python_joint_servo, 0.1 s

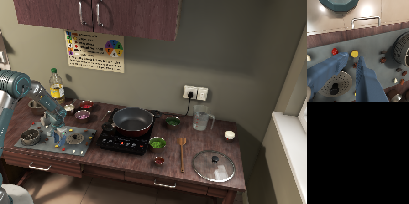R joints 33 37 110 25 31 -4, 505 -243 49, 17 14 -97, 74 63 23, 25. Torso joints 118. Base. Camera -802 -441 1142, 81 -24 -54, -25 -97 5
arm.servo_j([0.574, 0.641, 1.926, 0.429, 0.543, -0.072])
arm.gripper.move(0.025)
torso.move(0.118)
base.move(0.000, 0.000, 0.000)

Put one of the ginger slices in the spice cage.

arm.servo_j([0.567, 0.645, 1.935, 0.436, 0.530, -0.074])
